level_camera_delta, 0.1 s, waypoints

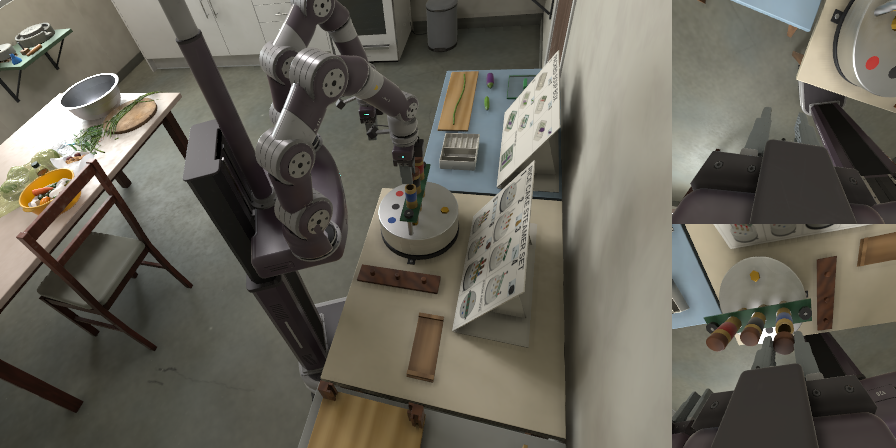R 32 816 859, 0 100 -1, -28 -1 -96, 29. L -58 888 1167, 0 100 -1, -18 -1 -98, 36. Base. Camera 1116, -16 74 65, 98 21 0

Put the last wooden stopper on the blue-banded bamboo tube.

R501507500500501500490 L500500500 B500500500
